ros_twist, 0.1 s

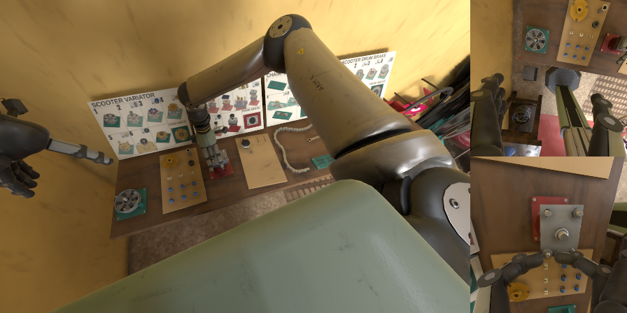R 537 -82 132, -12 -3 -99, -99 2 12, 14, tips 0 -17 129, 23 102 129, 0 15 131, -23 101 130. L 415 251 422, 0 0 -100, 0 -100 0, 126, tips 0 76 145, 23 -74 147, 0 -74 147, -23 -74 147. Base. Head -23 57. Camera 120 -25 734, 50 -21 -84, -39 -92 0

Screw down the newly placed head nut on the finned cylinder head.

right_twist: {linear: {x: 0.002, y: -0.003, z: -0.002}, angular: {x: 0.15, y: 0.05, z: 1.18}}
right_gripper: {position: 0.008}
right_thumb: {thumb_x: 0.000, thumb_y: 0.000, thumb_z: 0.000}
right_index: {index_x: 0.000, index_y: 0.000, index_z: 0.000}
right_middle: {middle_x: 0.000, middle_y: 0.000, middle_z: 0.000}
right_ring: {ring_x: 0.000, ring_y: 0.000, ring_z: 0.000}
left_twist: {linear: {x: 0.000, y: 0.000, z: 0.000}, angular: {x: 0.00, y: 0.00, z: 0.00}}
left_gripper: {position: 0.126}
left_thumb: {thumb_x: 0.000, thumb_y: 0.000, thumb_z: 0.000}
left_index: {index_x: 0.000, index_y: 0.000, index_z: 0.000}
left_middle: {middle_x: 0.000, middle_y: 0.000, middle_z: 0.000}
left_ring: {ring_x: 0.000, ring_y: 0.000, ring_z: 0.000}
cmd_vel: {linear: {x: 0.000, y: 0.000}, angular: {z: 0.00}}
head: {pan: 0.00, tilt: 0.00}
